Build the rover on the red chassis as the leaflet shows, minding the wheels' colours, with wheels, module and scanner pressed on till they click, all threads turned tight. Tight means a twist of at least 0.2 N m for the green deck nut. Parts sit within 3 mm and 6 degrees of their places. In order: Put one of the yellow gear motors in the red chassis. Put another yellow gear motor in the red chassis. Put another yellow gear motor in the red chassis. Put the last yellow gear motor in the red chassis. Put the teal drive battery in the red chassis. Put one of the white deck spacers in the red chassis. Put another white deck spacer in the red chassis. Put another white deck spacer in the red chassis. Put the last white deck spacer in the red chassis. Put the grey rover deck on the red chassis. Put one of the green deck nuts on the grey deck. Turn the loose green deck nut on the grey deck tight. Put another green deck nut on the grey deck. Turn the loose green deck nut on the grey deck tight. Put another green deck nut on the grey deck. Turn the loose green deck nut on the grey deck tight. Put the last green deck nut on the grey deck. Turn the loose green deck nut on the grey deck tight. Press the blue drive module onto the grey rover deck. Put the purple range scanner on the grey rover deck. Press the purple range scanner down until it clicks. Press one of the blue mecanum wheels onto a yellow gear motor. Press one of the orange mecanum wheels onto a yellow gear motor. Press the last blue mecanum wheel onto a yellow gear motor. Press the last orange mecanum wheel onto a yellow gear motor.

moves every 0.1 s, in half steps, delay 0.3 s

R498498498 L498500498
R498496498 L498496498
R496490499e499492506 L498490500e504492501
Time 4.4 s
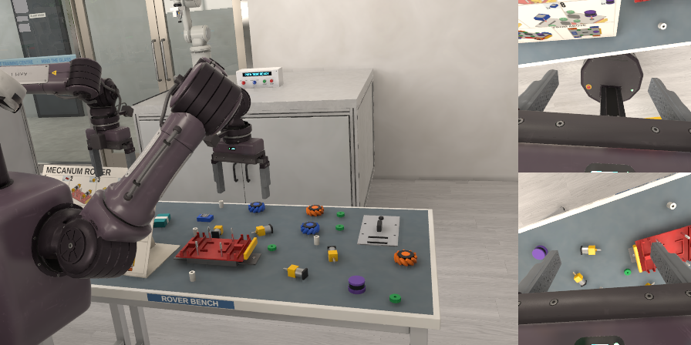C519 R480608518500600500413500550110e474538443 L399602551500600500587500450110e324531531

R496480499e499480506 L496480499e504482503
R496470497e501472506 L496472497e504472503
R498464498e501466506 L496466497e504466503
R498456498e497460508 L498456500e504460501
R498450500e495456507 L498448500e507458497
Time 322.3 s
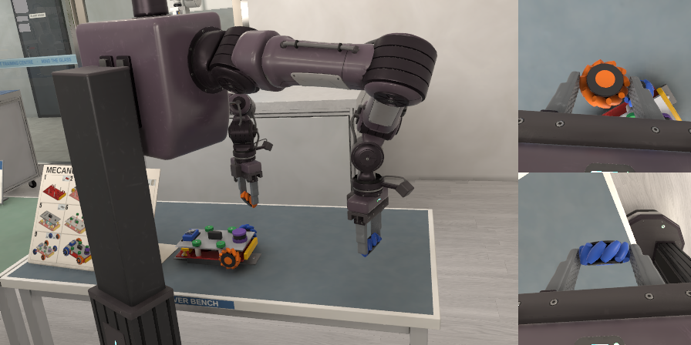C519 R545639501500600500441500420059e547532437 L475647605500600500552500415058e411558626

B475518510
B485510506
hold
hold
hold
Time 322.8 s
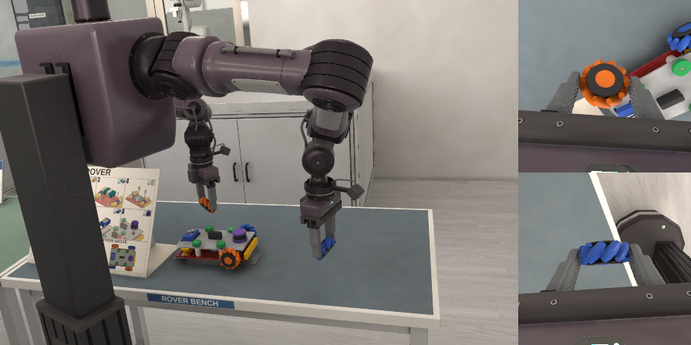C519 R522639502500600500445500416059e526533438 L446647601500600500557500418058e380558618

hold
hold
hold
hold
hold
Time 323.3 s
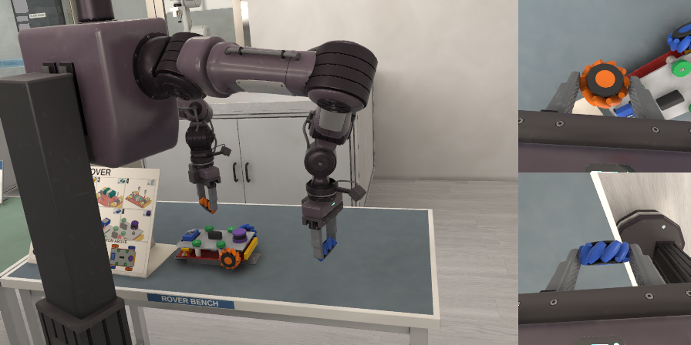C519 R524640502500600500445500416059e525533438 L448647601500600500557500418058e379558617

hold
hold
R468500513500484500500 L494512497493486509500e526494500
R435504529500466500500 L491528495485472518500e549488499
R419508540500456498500 L490532497481468521500e559488497
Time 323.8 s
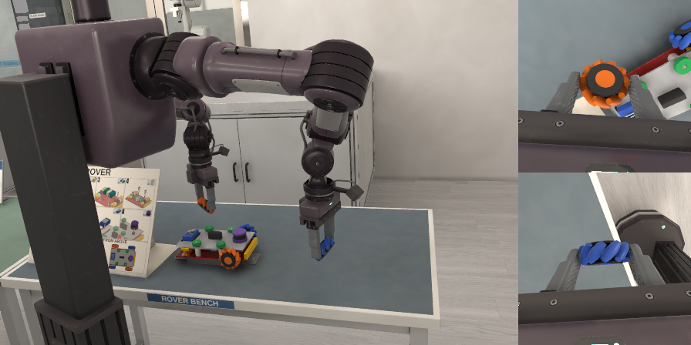C519 R523640502500600500445500416059e524533438 L447647601500600500557500418058e378558617

R410510545500450500500 L492530497479470521500e554488494
R406512545500448500500 L492530497479470519500e550492491
R406512545500448500500 L493530495477468517500e548496489
R406510545500448500500 L495528493478468515500e546500487
R406510547500450500500 L495528493476468515500e547508481
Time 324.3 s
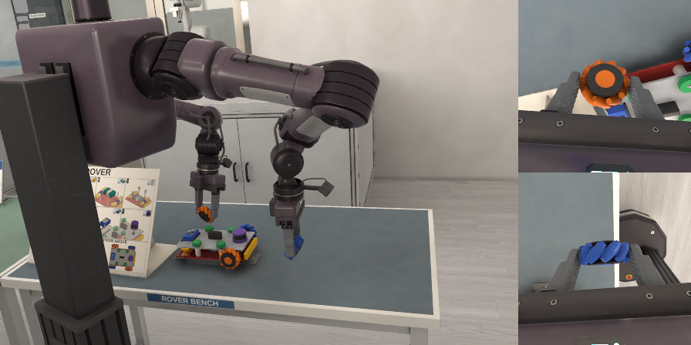C519 R504642511500600500479500402059e528541446 L445655600485597482576500435058e389555617

R406510547500450500500e501552613 L497530495474468512500e545522472
R406510547500448500500e498530633 L497530495476470511500
R406512547500448500500e493514644 L495534495481478507500
R406512545500450500500e477502650 L496534497487486504500
R406510545500448500500e463490652 L498518498493492503500
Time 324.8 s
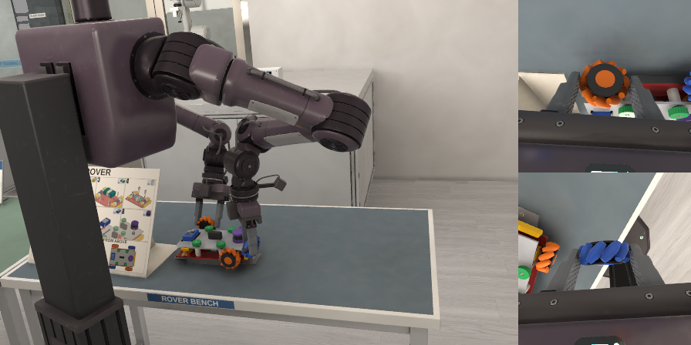C519 R479645524500600500529500404059e530559471 L445664599481587454592500461058e401557612

R404510544500448502500e447478650
R406510545500450502500e433474638 L496508497502500498500
R408510547500448500500e423488612
R408510547502448500500e417506585
R410512545504450501500e417510566
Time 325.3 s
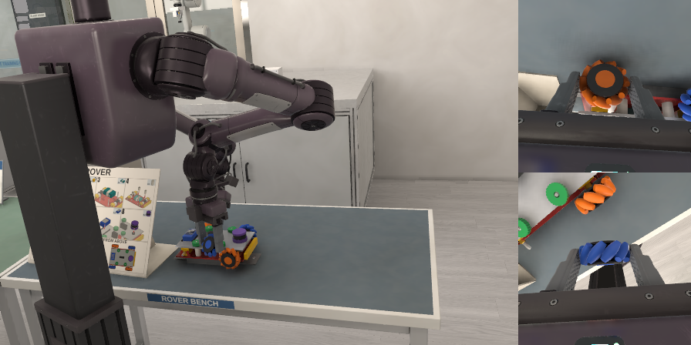C519 R453649537500600500572500430059e522558514 L445668598483582445596501471058e409563605

R430514538515460496500
R453514527526474492500
R481514517532488491500
R499514510534496489500e482522499
R503512507534500489500e482526495
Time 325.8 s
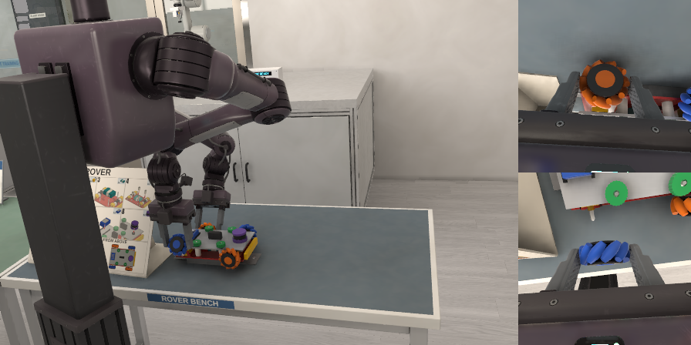C519 R431653549503600507595500467059e499558537 L445668598483582445596500471058e409563605

R503512507534500491500e478522497
R501524506536500491500e479530493
R501540504534500491500e478536487
R501552504526500492500e477526491
R504556503519500495500e476512498
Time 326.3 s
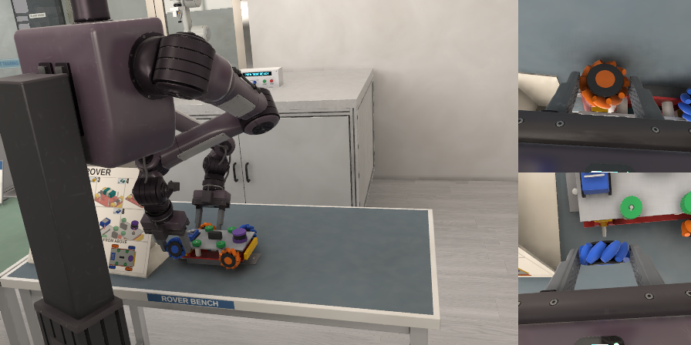C519 R430657553512591539596500471059e492564538 L445668598483582445596500471058e409563605

R502536500510500498500e485502504
R500510500e495498503
hold
hold
R502498500 L497498495
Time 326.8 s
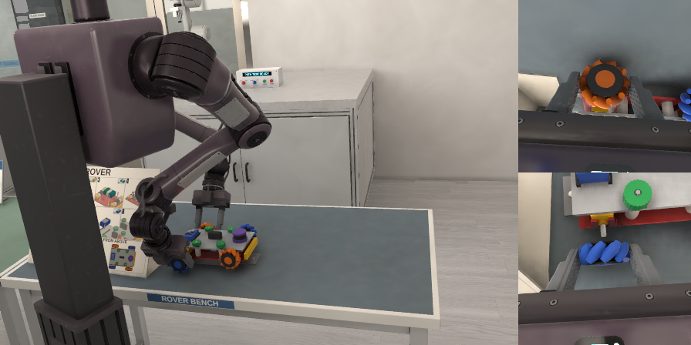C519 R430668554517581556596500471059e486571536 L445668598483582445596500471058e409563605

R502490500 L497490495
R502482502 L497482493
R498480500 L497478493
L497484493
R501496496
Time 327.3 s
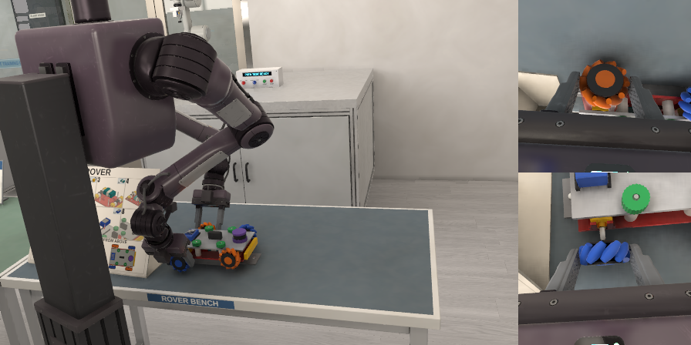C519 R431667554517582555596500471059e487571536 L445667598483582445596500471058e407563606

hold
hold
hold
hold
R499498496 L499498494
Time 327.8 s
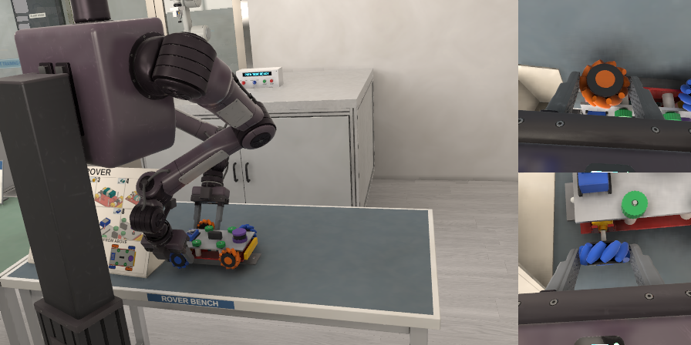C519 R431665554517582555596500471059e489571535 L444665598483582445596500471058e404561609

R501500494
R501500494 L501498494
hold
hold
hold
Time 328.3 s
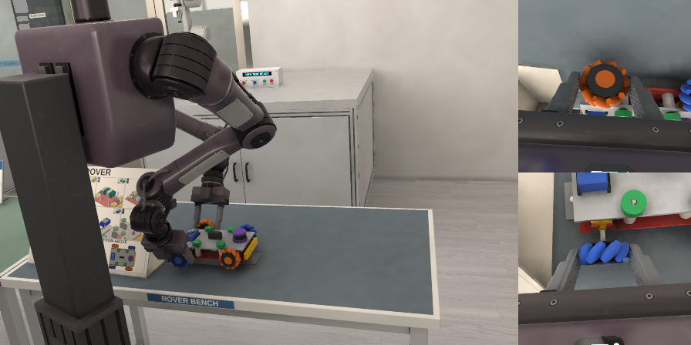C519 R431665554517582555596500471059e489571535 L444665598483582445596500470058e404561609

R500498500 L495496495
R500498502 L493496493
R500498502 L493498493
R501498504 L495498493
R503498509 L496498487
R504498511 L496498483
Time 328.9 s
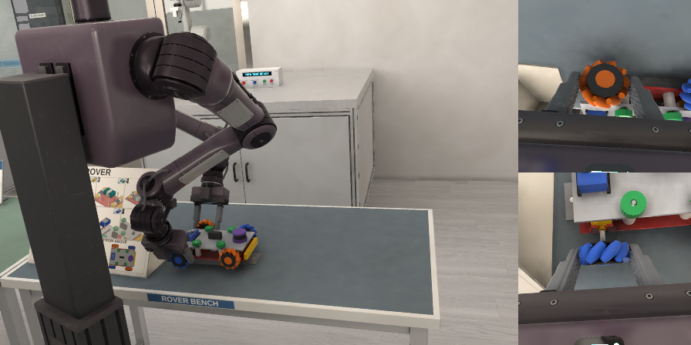C519 R431665554517582555596500471059e489571535 L444665597483582445596500471058e403561609

R503498507 L496498487
hold
hold
hold
hold
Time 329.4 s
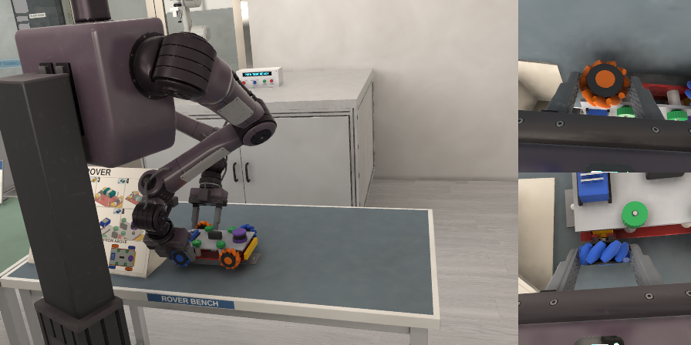C519 R431665557517582555596500471059e489570536 L443665595483582445596500471058e401561610

hold
R503500507 L496498487
R506500517e505486507 L493498479e493496505
R507500519e509486505 L491498476
R509500524e507486505 L492498473
R511500532e504480513 L490500462
R514500541 L486502455
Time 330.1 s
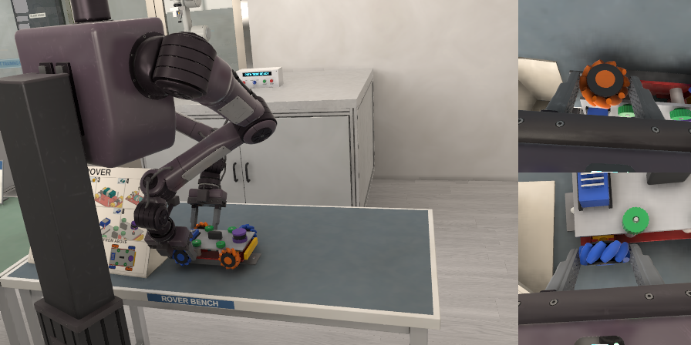C519 R432665558517583554596500471059e489569536 L443665593484583446596500471058e399561611

L486502455
R514500541
hold
R514500539 L486502457
R510500528 L489502468
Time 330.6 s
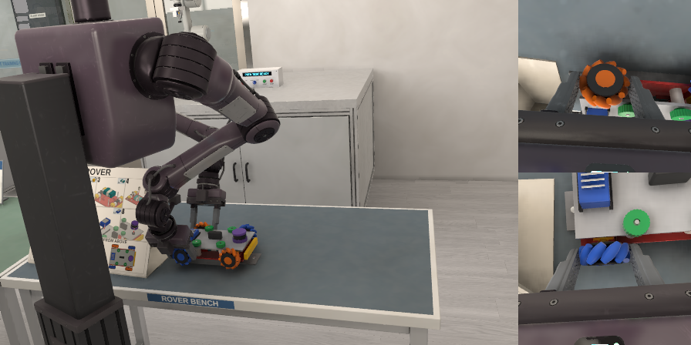C519 R432665559515585551596500471059e491568536 L442665593485585449596500471058e396560613

R506500515 L493500481
R502498502 L497500493
R499498492 L499498504
R498498490 L501496506
R498496490
hold
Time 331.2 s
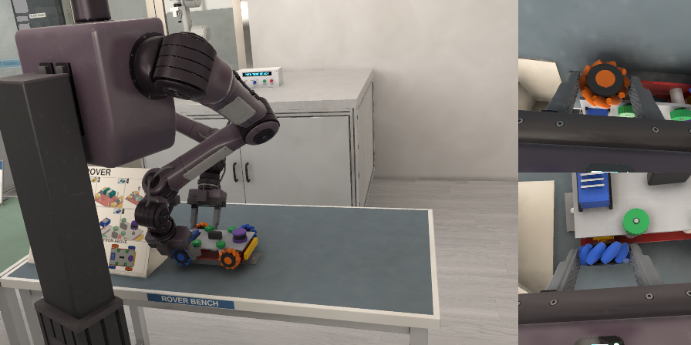C519 R432665559516583554596500471059e491569535 L442665593484582446596500471058e398561612

hold
R497496491502500500512 L501496504500500500513
hold
hold
hold
L499498496
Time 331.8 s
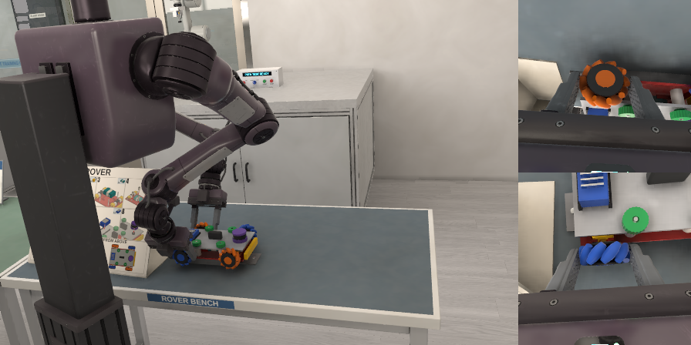C519 R432665558517582554596500471059e490569535 L442665593483582445596500470058e400561611

hold
R496482487500500500500 L501478506502500500500
R491448468498500500500 L506444525504500499500e492456523
R495432463492500501500 L508428529509504497500e487438530
R510440473487500504500 L504436517513510496500
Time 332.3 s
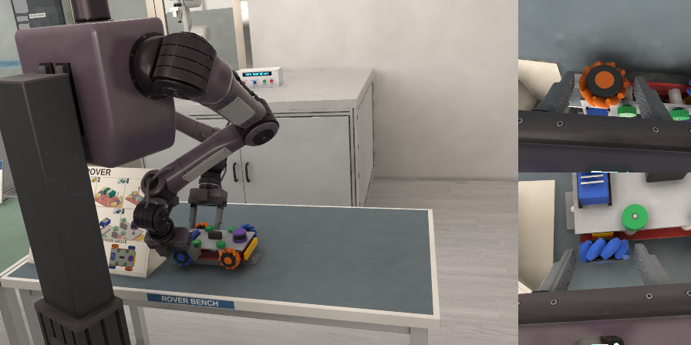C519 R432665557517582555596500471071e490570535 L443664594483582445596500470071e401561610

R519448483485500506500 L501448506517514494500
R522454487485500506500 L501458506515518494500
R524464485485500504500e493560370 L499470506513518496500e503468507
R527470484488500502500e473558356 L499476506511518496500e509466505
R529474482488500502500e449550357 L499478506511520496500e508468503
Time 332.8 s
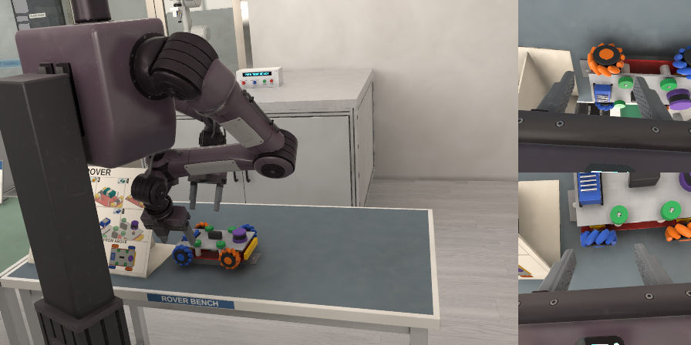C519 R433649551513588546596501471071e500583513 L444648600483588456593500463071e395548618

R527474484487500504500e419542363 L501478506511520494500e506474503
R516474488487500504500e385534380 L501476506511520492500
R510476487485500504500e359520402 L499474508511522492500
R508480485483500504500e357504428 L499474510511524492500
R490484484479500503500e368494462 L502470510514528490500
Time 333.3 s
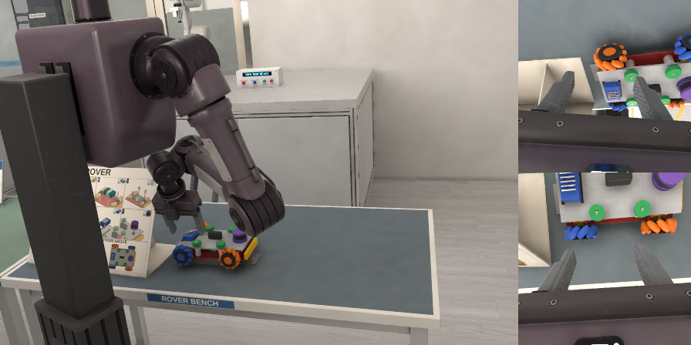C519 R441641547509594533596501471071e488598475 L445642602481593470584500446071e395539620

R459488490475500506500e382492494 L504460513516534486500
R436502494473500508500e410492521 L506470513517534482500
R432524498473500508500e440496537 L506498511517528478500
R447528500479500507500e465500533 L507528507515518478500e469518505
R478514501e485500518 L504550503513508484500
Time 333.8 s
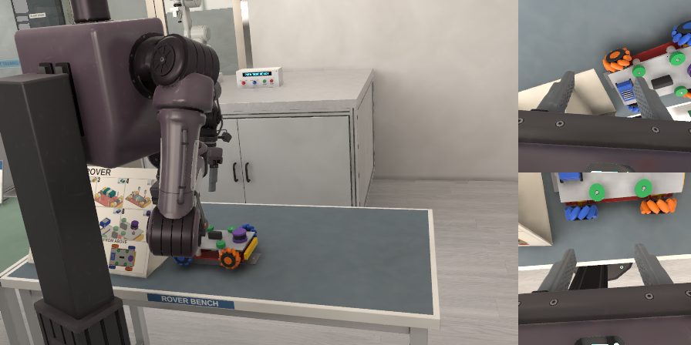C519 R436637544504599513596500471071e451600458 L446633606486598488566500425071e392531621

Re497500506 L502546498508502489500
L502520498
R501500496500500500500 L503502496
hold
hold
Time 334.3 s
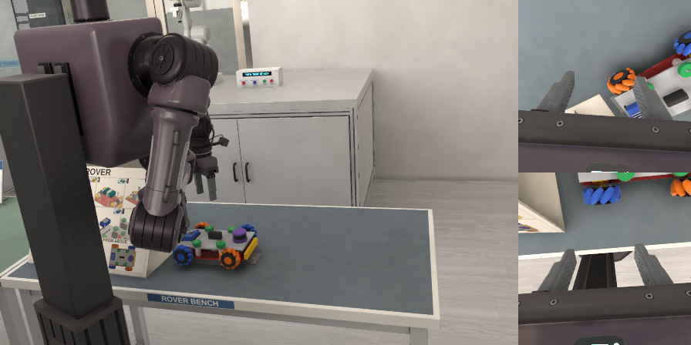C519 R428642544500600500596500471071e442599463 L447642608500600500557500418071e385534622

hold
hold
L502498498
R502500498
L500500498
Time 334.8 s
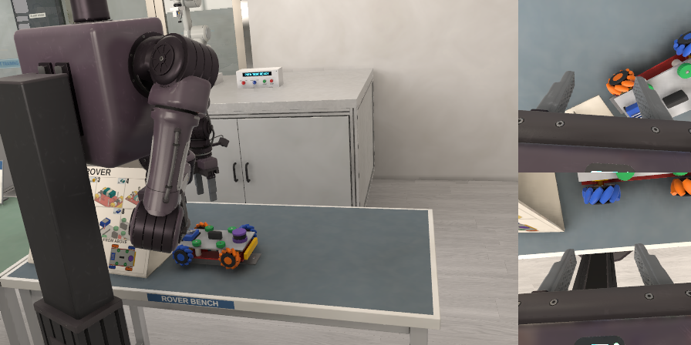C519 R427642544500600500596500471071e442599463 L447642608500600500557500418071e385535622

hold
hold
hold
hold
hold
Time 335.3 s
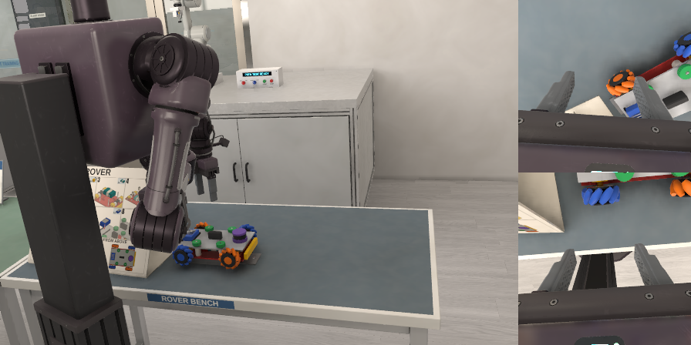C519 R428642544500600500596500471071e442599464 L447642608500600500557500418071e385535622

hold
hold
hold
hold
hold
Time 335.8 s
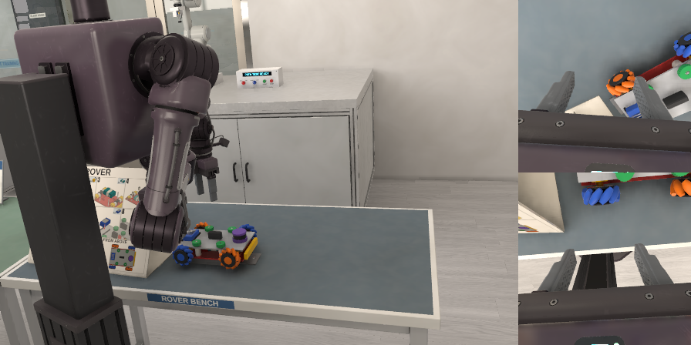C519 R428642544500600500596500471071e442599464 L447642608500600500557500418071e385535622

hold
hold
hold
hold
hold
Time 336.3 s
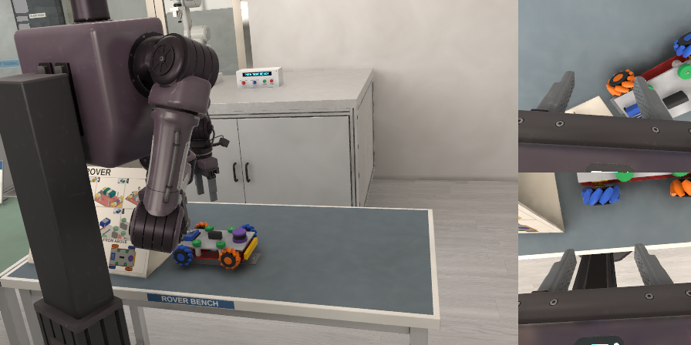C519 R428642544500600500596500471071e442599464 L447642608500600500557500418071e385535622

done
